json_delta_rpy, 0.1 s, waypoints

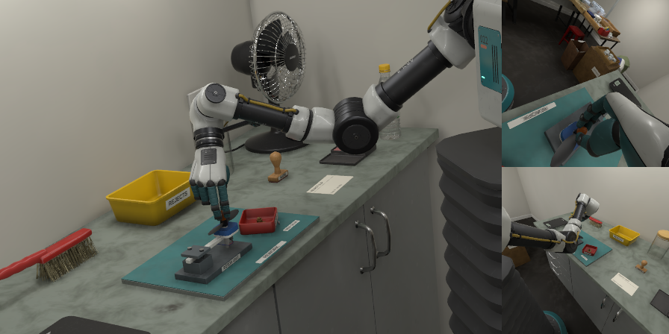R 549 -293 107, -1 0 -100, 26 97 0, 7, tips 16 35 124, 23 54 125, 7 58 125, -10 43 56, -22 41 51. Base. Camera 709 1344 742, -13 -94 -31, -97 18 -14

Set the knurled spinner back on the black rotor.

{"arm": {"position": {"x": 0.7, "y": 1.1, "z": 0.3}, "rotation": {"roll": -0.1, "pitch": -0.1, "yaw": -32.4}, "grip": 0.00, "thumb": {"thumb_x": 1.4, "thumb_y": 15.7, "thumb_z": -5.1}, "index": {"index_x": -0.6, "index_y": -3.7, "index_z": -1.5}, "middle": {"middle_x": -0.8, "middle_y": -8.4, "middle_z": -3.8}, "ring": {"ring_x": -0.2, "ring_y": -0.3, "ring_z": 0.1}, "little": {"little_x": 0.7, "little_y": -0.7, "little_z": 0.6}}, "base": {"forward": 0.2, "left": 0.1, "turn_left": 0.1}}
